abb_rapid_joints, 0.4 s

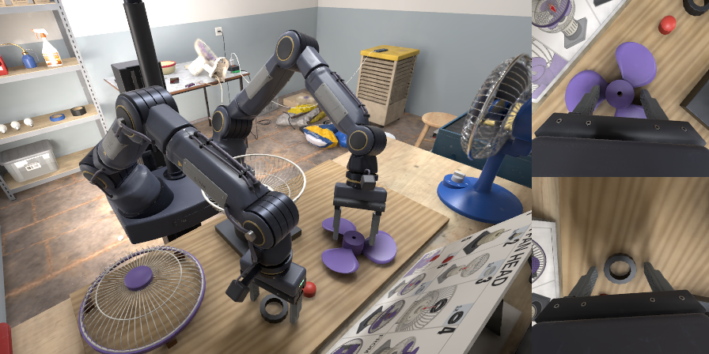R joints -27 60 -26 55 3 71 -98, 616 -76 36, 0 0 -100, -95 -32 0, 80. L joints 1 40 -1 78 2 47 121, 613 171 55, 26 -35 -90, -81 -59 0, 70. Torso joints 507. Base. Camera 881 -280 565, -66 50 -56, 62 78 -4
T_ROB_R: MoveAbsJ [-26.9,60.5,-26.4,55.3,3.4,71.3,-97.9], vmax, fine, tool0;
T_ROB_R: g_MoveTo 80.0;
T_ROB_L: MoveAbsJ [0.7,40.2,-0.6,78.3,2.4,46.6,120.9], vmax, fine, tool0;
T_ROB_L: g_MoveTo 70.4;
Set_torso [506.9];
Set_base [0.0,0.0,0.0];

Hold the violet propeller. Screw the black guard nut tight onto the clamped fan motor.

T_ROB_R: MoveAbsJ [-26.8,60.6,-26.4,55.0,3.4,71.6,-97.9], vmax, fine, tool0;
T_ROB_R: g_MoveTo 45.2;
T_ROB_L: MoveAbsJ [0.7,40.2,-0.6,78.1,2.4,46.8,120.9], vmax, fine, tool0;
T_ROB_L: g_MoveTo 37.2;
Set_base [-0.1,0.1,0.0];
